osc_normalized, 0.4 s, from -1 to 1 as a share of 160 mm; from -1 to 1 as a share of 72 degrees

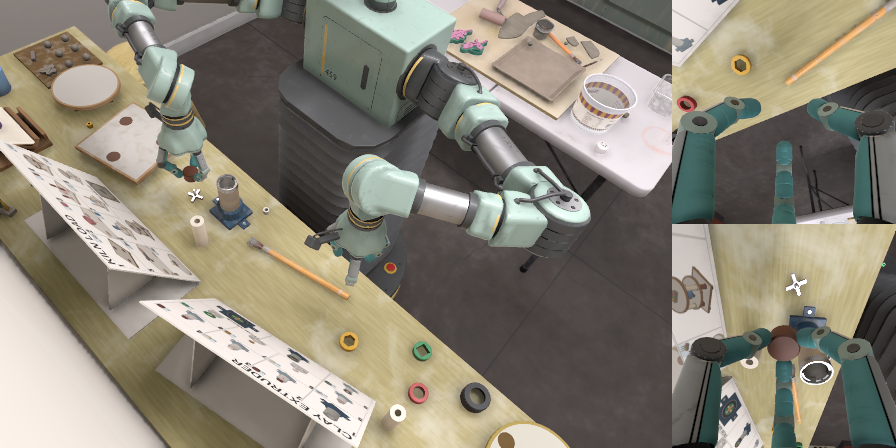R 467 -114 152, 0 0 -100, -90 43 0, 29, tips 0 -22 146, 19 12 147, -20 11 147. L 400 300 194, 0 0 -100, 8 -100 0, 52, tips 0 34 147, 29 -17 147, -30 -17 147. Base. Camera 807 523 989, -46 -32 -83, -68 73 10

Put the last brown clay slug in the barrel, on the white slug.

[-0.217, 0.259, 0.095, 0.000, 0.000, 0.000, 0.80, 0.000, 0.000, 0.000, 0.008, -0.007, 0.005, 0.000, 0.000, 0.000, 0.000, 0.002, -0.001, 0.000, 0.000, 0.000, 0.27, 0.000, 0.000, 0.000, 0.000, 0.000, 0.000, 0.000, 0.000, 0.000, 0.000, 0.000, 0.000]
